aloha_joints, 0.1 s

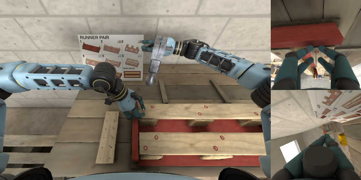R joints 89 43 -94 75 5 44 -78, 621 -56 255, 25 97 0, -31 8 -95, 0, tips 19 20 129, 19 29 141, -19 12 140, -19 -12 140. L joints 98 41 -94 129 -82 58 82, 328 -16 103, -4 -48 -88, 100 -9 1, 11, tips 19 14 131, 19 -14 131, -19 -14 131, -19 13 131. Torso joints 607. Base. Head 0 50. Camera 131 0 490, 63 0 -77, 0 -100 0
[1.706, 0.708, -1.646, 2.257, -1.427, 1.019, 1.433, 0.10, 0.019, 0.014, 0.131, 0.019, -0.014, 0.131, -0.019, -0.014, 0.131, -0.019, 0.013, 0.131, 1.562, 0.755, -1.639, 1.303, 0.086, 0.772, -1.355, 0.00, 0.019, 0.020, 0.129, 0.019, 0.029, 0.141, -0.019, 0.012, 0.140, -0.019, -0.012, 0.140, 0.607, 0.000, 0.000, 0.000, 0.002, 0.880]

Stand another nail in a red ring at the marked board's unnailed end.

[1.703, 0.784, -1.638, 2.287, -1.401, 1.026, 1.382, 0.41, 0.019, 0.035, 0.131, 0.019, -0.035, 0.131, -0.019, -0.036, 0.131, -0.019, 0.035, 0.131, 1.581, 0.756, -1.660, 1.308, 0.085, 0.769, -1.304, 0.00, 0.019, 0.053, 0.095, 0.019, -0.031, 0.119, -0.021, 0.002, 0.137, -0.019, -0.012, 0.140, 0.608, 0.000, 0.000, 0.000, 0.000, 0.881]
